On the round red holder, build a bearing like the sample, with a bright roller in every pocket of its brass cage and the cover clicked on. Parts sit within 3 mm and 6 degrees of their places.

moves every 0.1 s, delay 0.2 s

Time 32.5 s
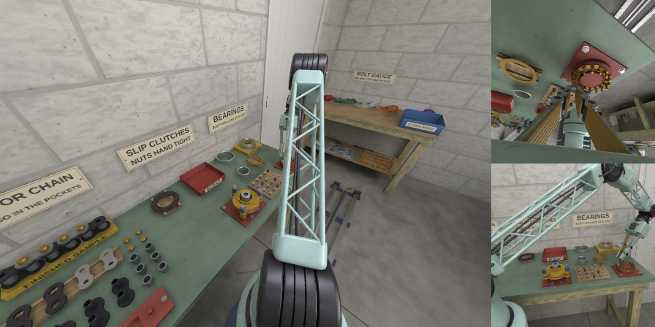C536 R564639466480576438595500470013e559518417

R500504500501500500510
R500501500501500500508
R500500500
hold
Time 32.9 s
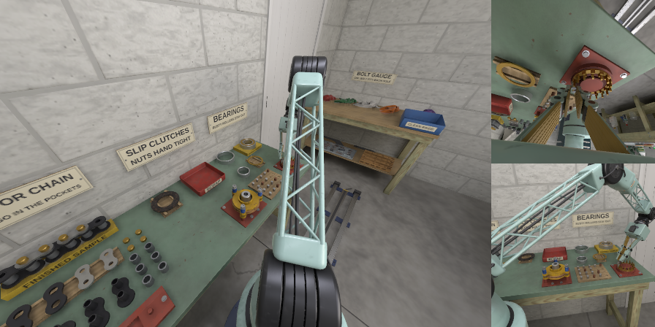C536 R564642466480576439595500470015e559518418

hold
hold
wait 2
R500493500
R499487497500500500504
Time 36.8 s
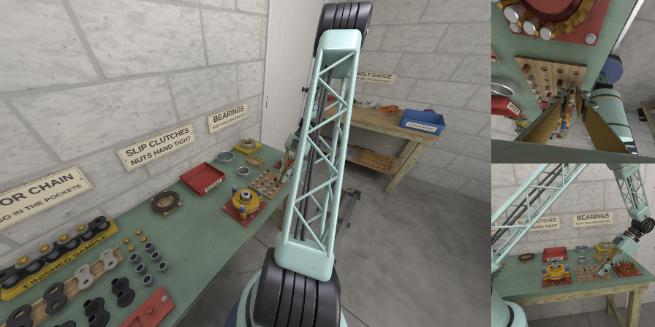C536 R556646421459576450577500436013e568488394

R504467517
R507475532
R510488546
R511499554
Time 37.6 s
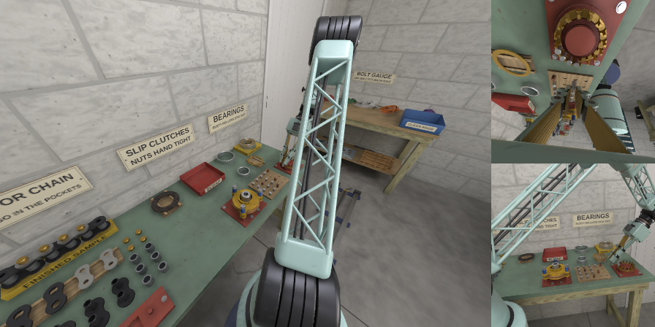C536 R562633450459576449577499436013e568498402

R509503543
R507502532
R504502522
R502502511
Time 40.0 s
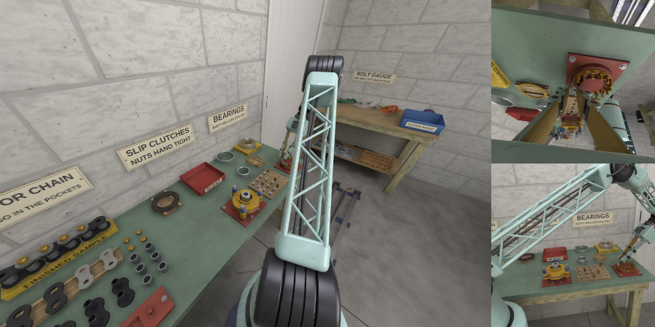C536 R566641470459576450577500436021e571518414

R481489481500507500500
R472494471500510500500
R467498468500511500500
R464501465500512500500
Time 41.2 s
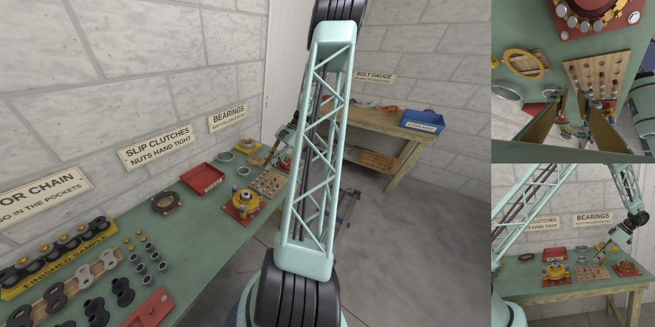C536 R534640439444577471547500411025e562484392

hold
R500500500500500500500
hold
R500501500
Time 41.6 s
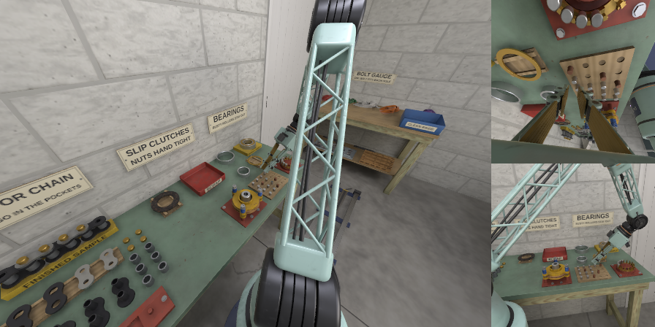C536 R534642439443577470546500411025e562485393

R500505500
R500510500
R500512500
R500510500
hold
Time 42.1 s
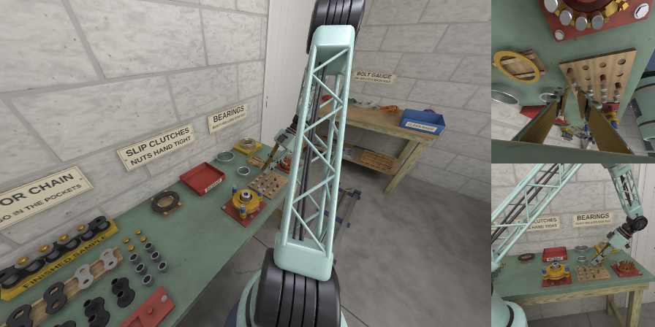C536 R534646438443576470546500411025e562487395

R500502501
hold
R500500500500500500484
hold
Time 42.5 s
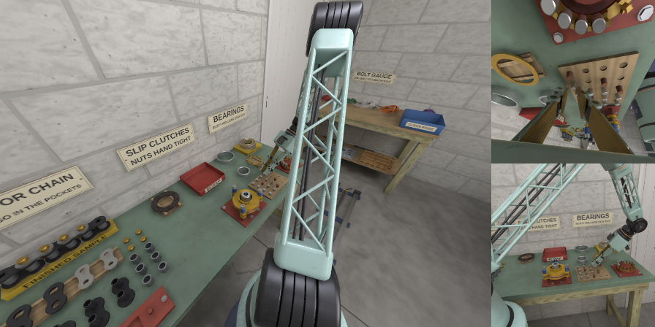C536 R534647439443576470546500411025e563488395

hold
hold
hold
hold
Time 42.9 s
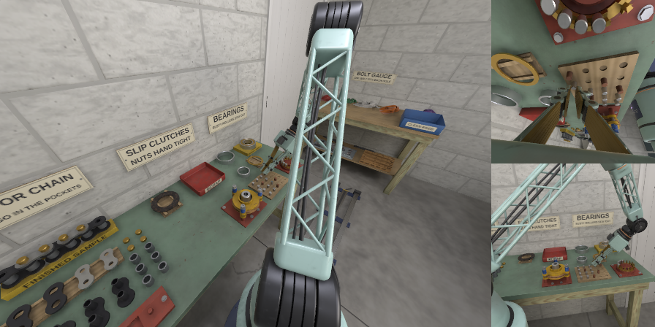C536 R534647439443576470546500411013e563488395

R500496500
R500488500
R503478503
R508468508
R518470517
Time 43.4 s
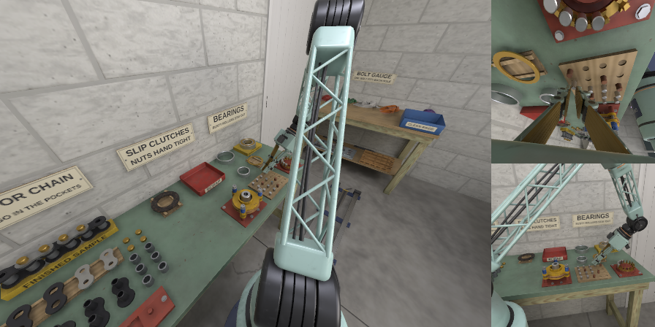C536 R534642439443577471546500411013e562485393

R529481527
R537494535
R540500538
R541502538
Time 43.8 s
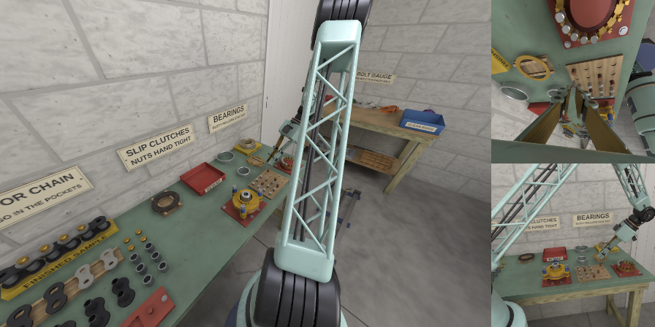C536 R545633449443577470547500411013e566487393

R540503538
R538503536
R535503532
R527503526
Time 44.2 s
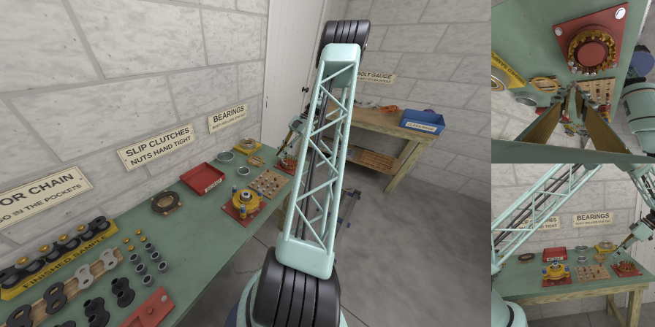C536 R561633464443576469547499412013e576500401

R519502519
R511502511
R505501504
hold
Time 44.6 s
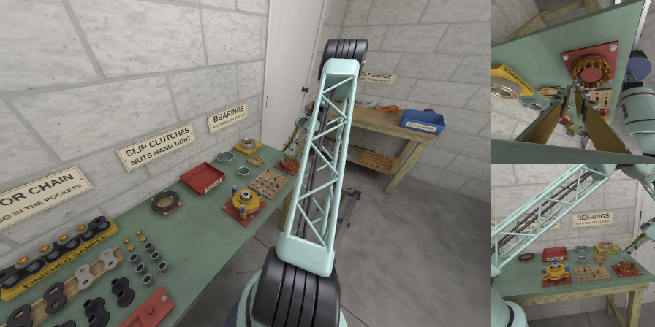C536 R570634473443576470547500411013e580508405

R500500500
hold
hold
R500503500
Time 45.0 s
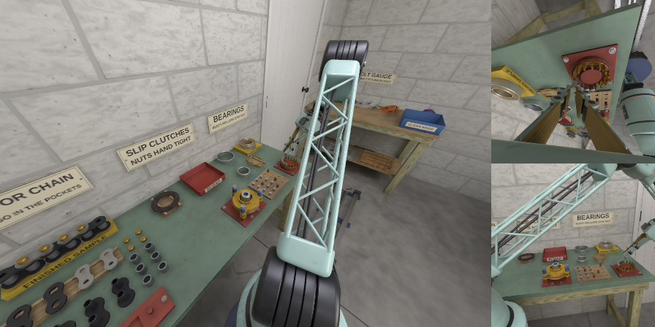C536 R570634473443576470546500411013e581508405

R500506500
R500510500
R500512500
R500513500
R500512500
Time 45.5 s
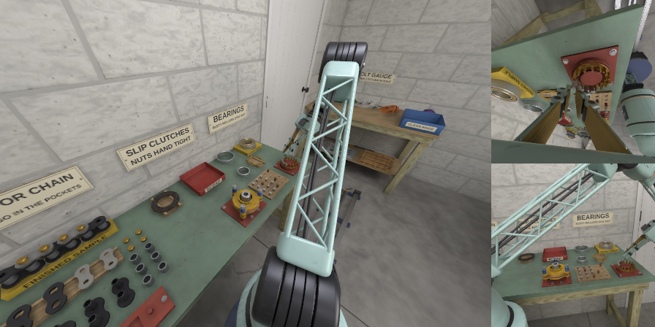C536 R570637473443576470546500411013e581510406

R500509500
R500507500500500499510
R500503500500500499508
hold
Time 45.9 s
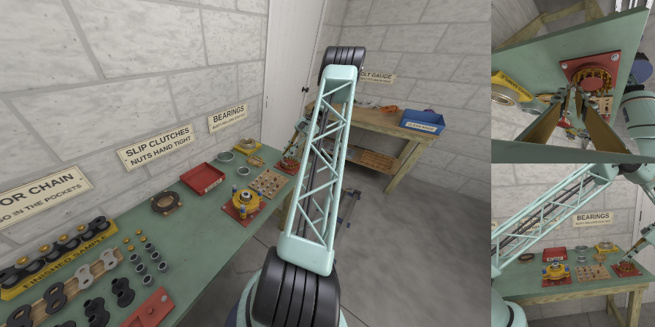C536 R570641473443576470546500411013e582512407

hold
hold
hold
hold
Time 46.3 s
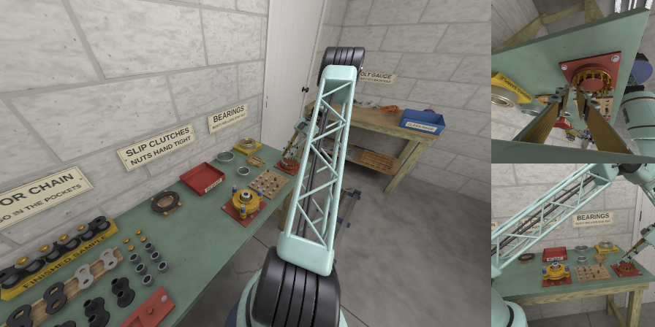C536 R570642473443577470546500411021e581512407

hold
R500493499
R498486497500501500504
R493484485500503500500
R486490472500506500500
R480494461501508500500
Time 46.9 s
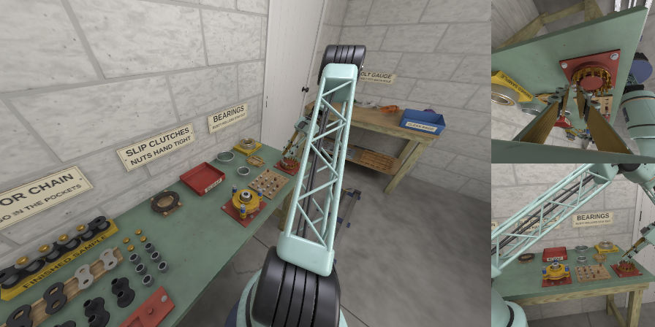C536 R570638472443577471545500411025e581507404

R477498456500509500500
R476499453500510500500
R477500453499510500500
R477500452499509500500
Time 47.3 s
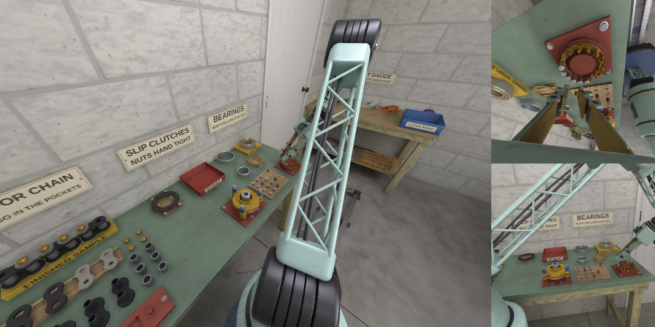C536 R561637456440577478534501406025e578490392

R477501453499509500500
R477500453499509500500
R477500454499509500500
R479504459499507499500
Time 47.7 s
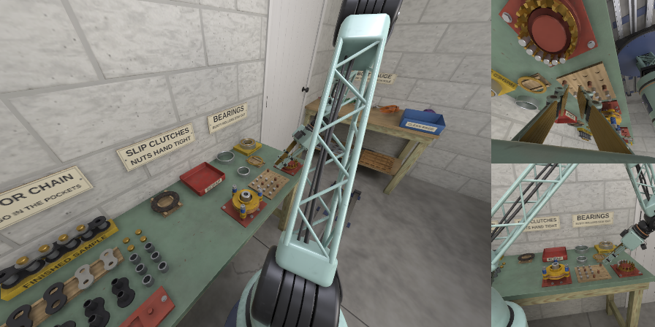C536 R552637436437577488520501402025e575477379

R483508465498506500500
R489512478498503500500
R496513490
R499509498499499500500
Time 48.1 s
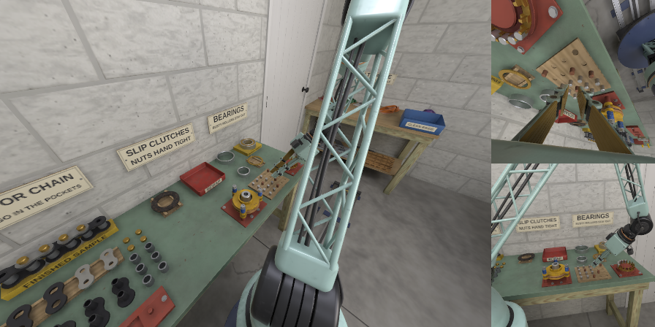C536 R544639420436577495509501400025e574471373

hold
hold
hold
R499505500
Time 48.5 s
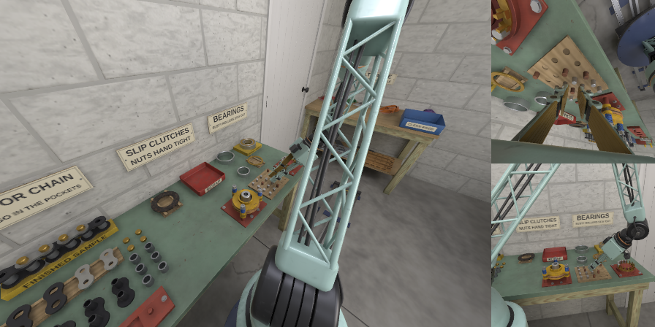C536 R543642419436577495509500400025e574473374

R499511500
R499513500
R500509500
R500505500
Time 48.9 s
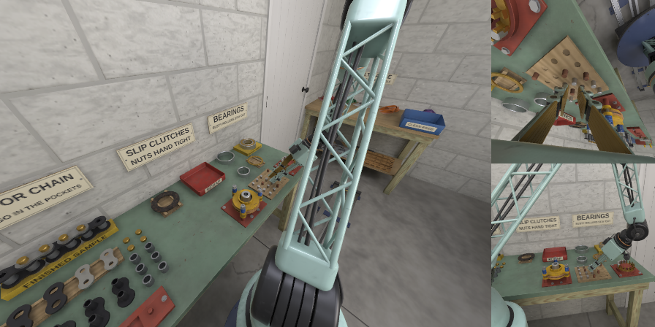C536 R543645419436577494509500400025e575475377

hold
hold
R500499500500500500484
hold
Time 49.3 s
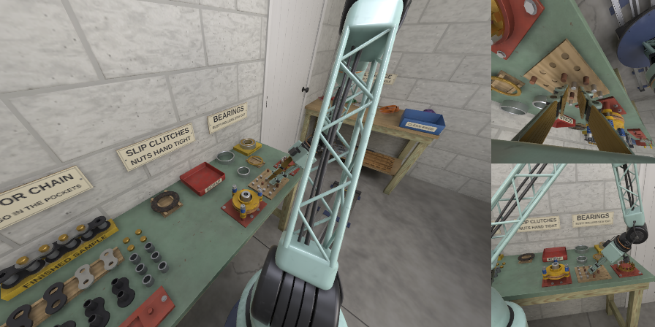C536 R543647419436577494509500400025e576476378

hold
hold
hold
hold
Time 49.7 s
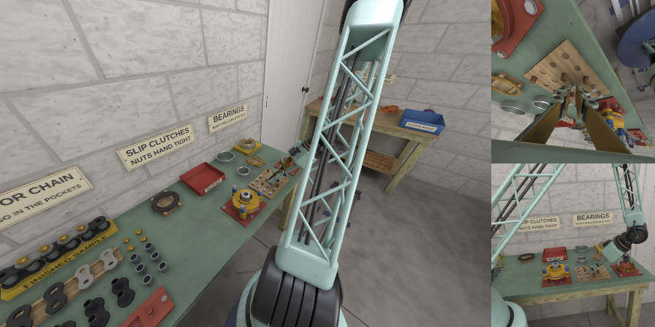C536 R543647419436576494509500400013e575476378

R500499500500500500496
R500492500500500500504
R501483501
R505472507
R510467516
R517475530
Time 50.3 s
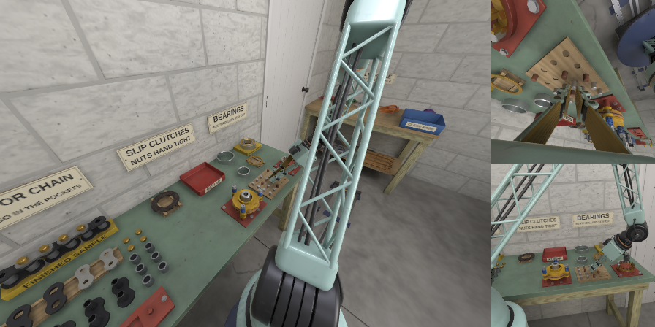C536 R543642419436577495509500400013e574472373

R524488542
R528498549
R529501550
R529502550
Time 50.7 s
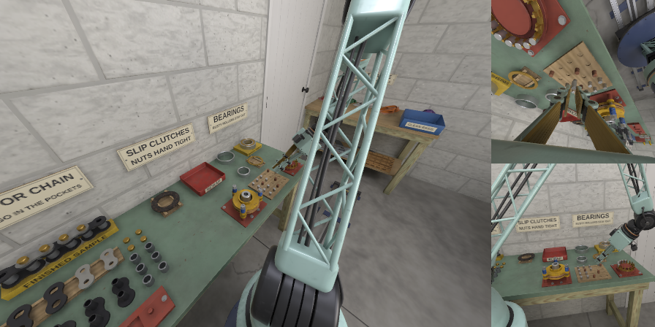C536 R551634432437577493510499400013e576475376

R528502550
R528502550
R528502549
R526502546
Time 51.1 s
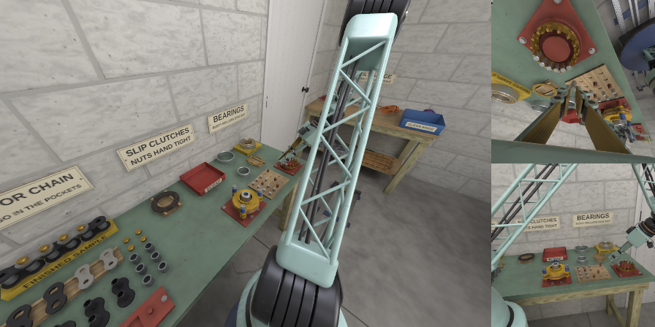C536 R562634452436576492510498401013e581486386

R523502540
R516502530
R511501520
R505501510
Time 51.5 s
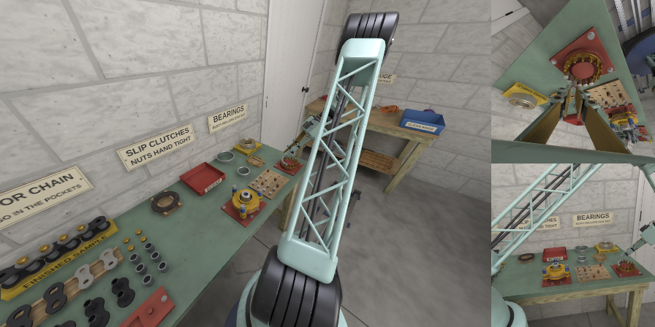C536 R573634470436576492510499401013e586497394

hold
hold
hold
R500503500
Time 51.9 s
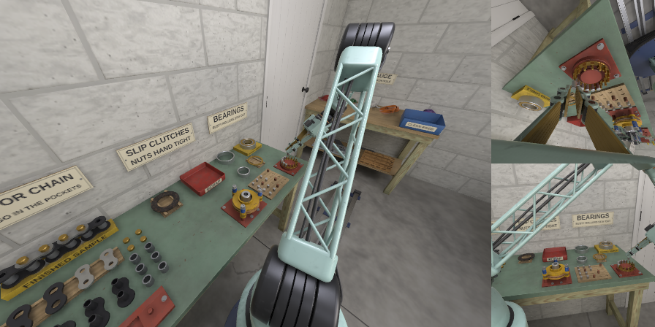C536 R575634474436576494509500400013e587498394

R500506500
R500510500
R500512499
R500513500
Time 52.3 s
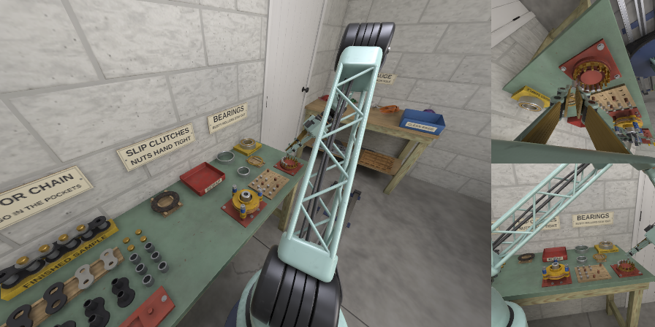C536 R575636474436576494509500400013e587499395

R500511500
R500509500
R500506500500500499510
R500503500500500499508
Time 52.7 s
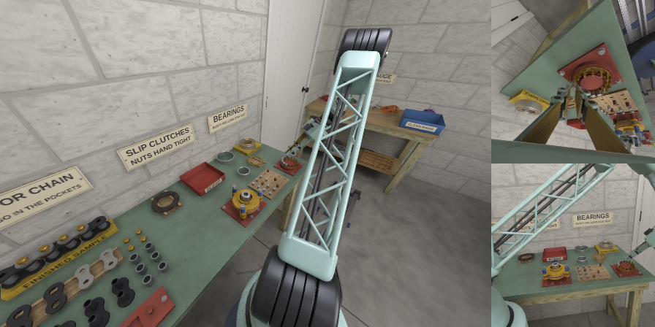C536 R575641474436576494509500400013e588502397

R500501500
hold
hold
hold
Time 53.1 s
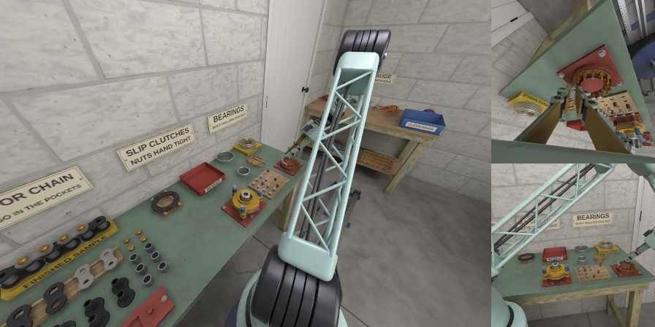C536 R575642474436577494509500400013e588502397

hold
hold
hold
hold
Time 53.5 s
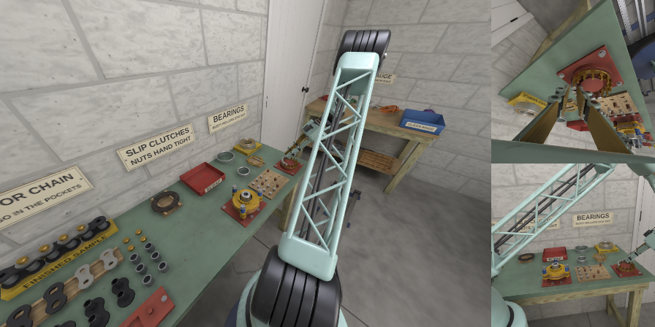C536 R575642474436577494509500400021e588502397

R499492500
R498485497500501500504
R489484486500504500500
R480490474500506500500
R470495464500508500500
R468498460500509500500
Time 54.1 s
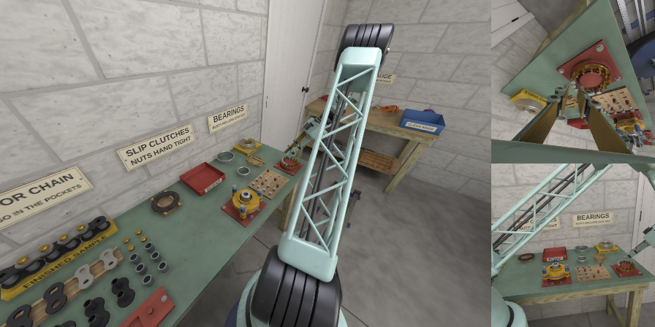C536 R572637470436577496506500400025e585494391

R466500457500509500500
R466501457499509500500
R466500457499509500500
R466500457498509500500
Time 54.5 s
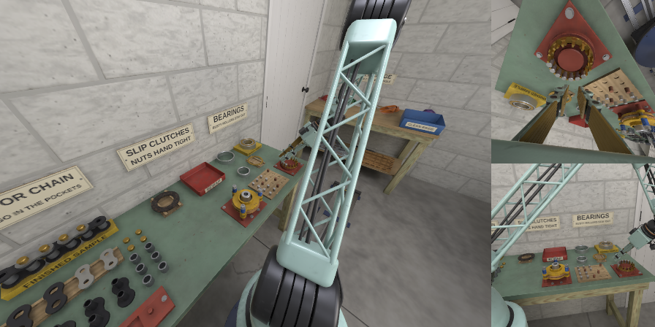C536 R559637454436577506492501400025e579479380

R466500457498508500500
R466501458498508500500
R470504462499507500500
R475508468499506501500
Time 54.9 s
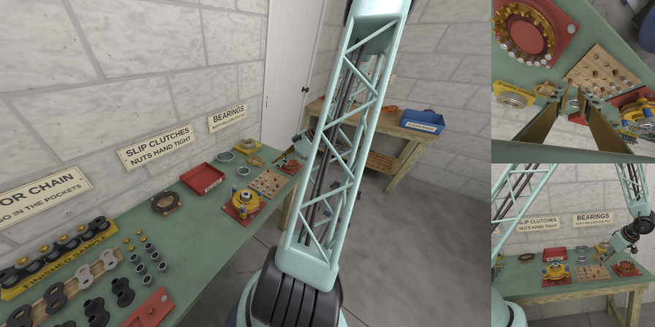C536 R545637436438577515478501403025e572468370

R484512480499503501500
R492513491498501501500
R497510498
hold
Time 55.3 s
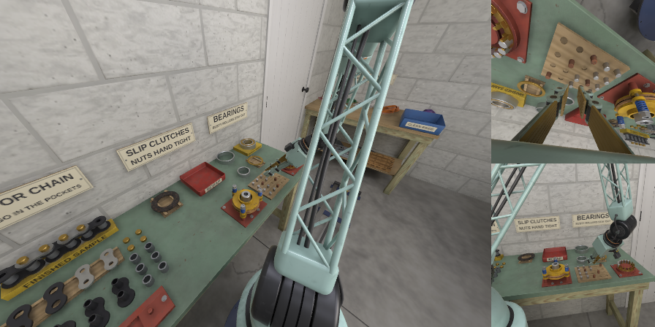C536 R536641425439577521469501405025e570466368

hold
hold
R500505501
R500510500
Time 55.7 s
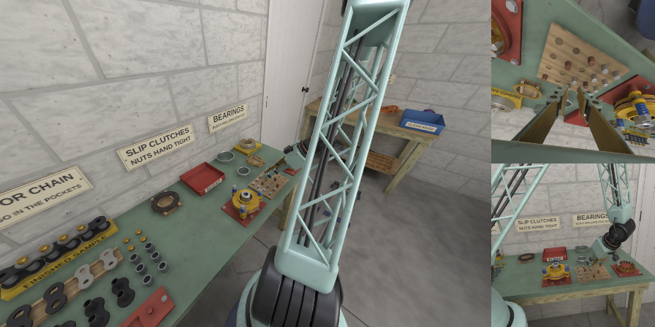C536 R535643424439577519470500405025e570467369

R500512500
R500510500
R500506500
hold
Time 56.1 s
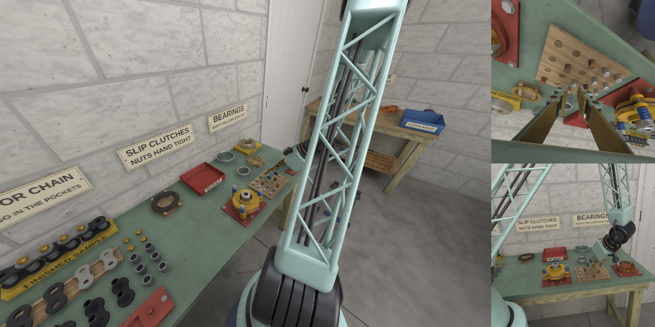C536 R535646424438576519470500405025e572470373

hold
R500500500500500499484
hold
hold
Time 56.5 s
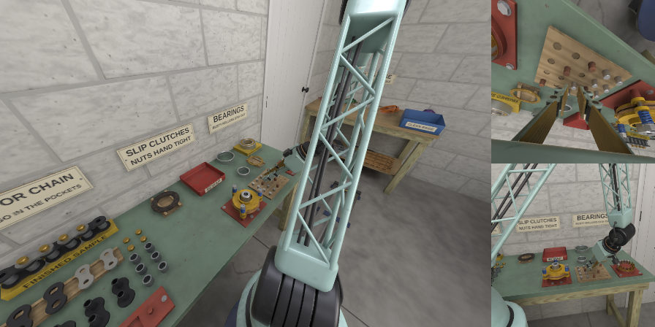C536 R535647424439577519470500405025e571471373

hold
R500498501
R500491501500500500496
R501482501500500500504
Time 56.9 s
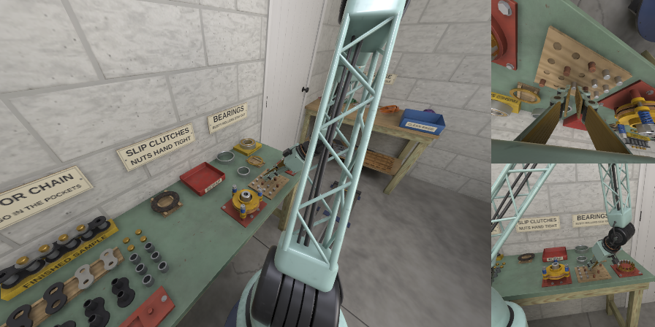C536 R535647424439577519470500405013e571470373

R506471506
R513467514
R525476527
R534489538
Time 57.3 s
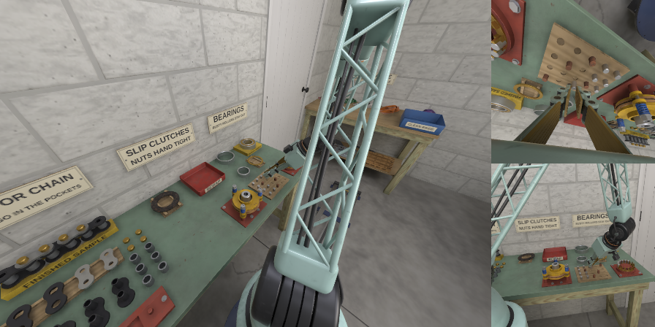C536 R537638426440577519470500405013e568464365

R539499543
R539501543
R539501544
R539501543
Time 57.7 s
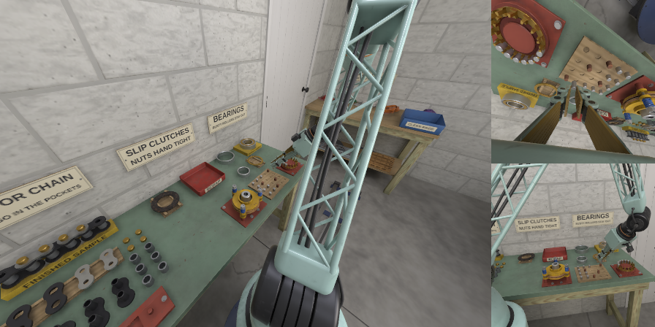C536 R550634441439577517471498404013e575470370

R540501543502502500500
R539502543
R536502540
R532502536
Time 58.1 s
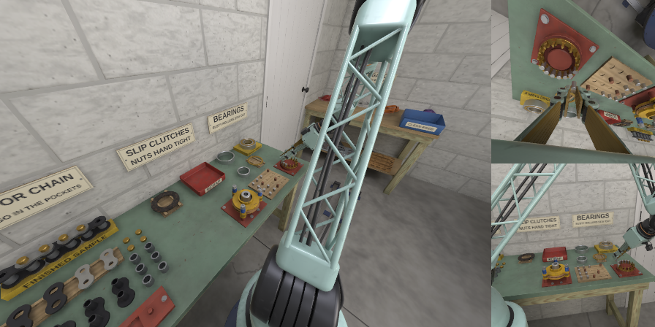C536 R566634458438577517471498404013e584479378

R524501527
R516502518
R507501509
R502501503
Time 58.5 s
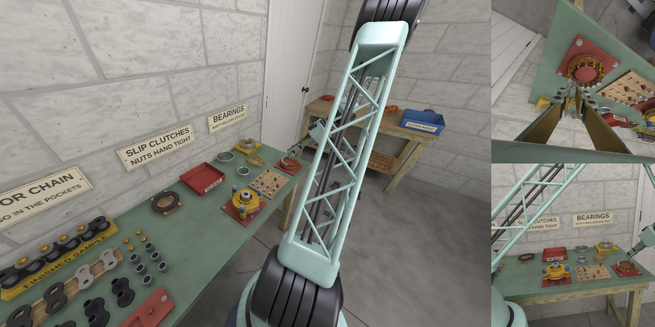C536 R578634471438577518471498404013e589487383

hold
hold
hold
hold
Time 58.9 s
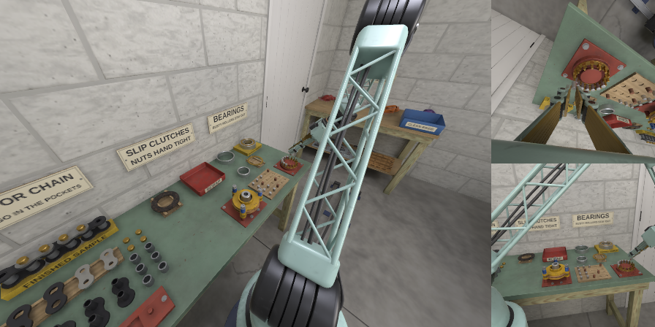C536 R579634473439577520470500405013e589487383

R500504500
R501507500
R500510500
R500511500
R500512500
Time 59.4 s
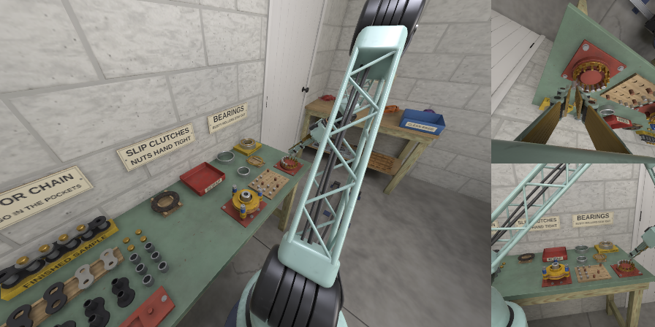C536 R579636473439577519470500405013e590488384

R500511500
R500509500
R500507500500500500510
R500504500500500500508
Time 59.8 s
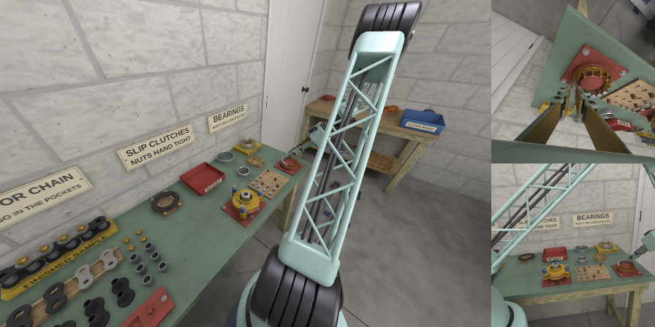C536 R579641473439576519470500405013e591491386

hold
hold
hold
hold
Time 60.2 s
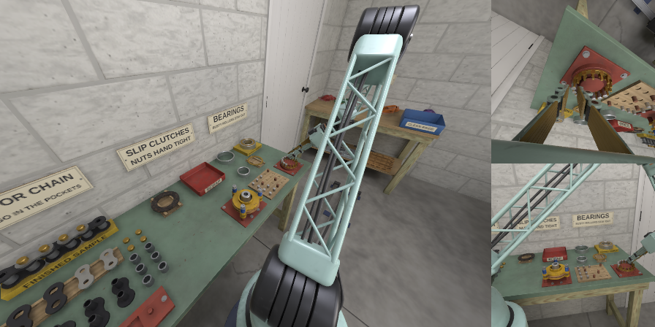C536 R579642473438576519470500405021e591491386

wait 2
R500491499
R497484497500500500504
R485484487
R472492478
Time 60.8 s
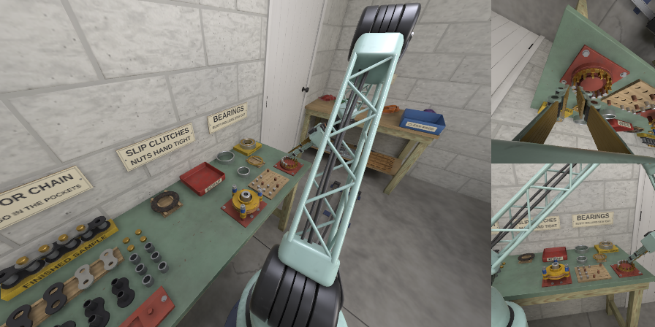C536 R579639472439576519470500405021e590489385

R461496469
R458498465
R457500464
R456501464499499500500
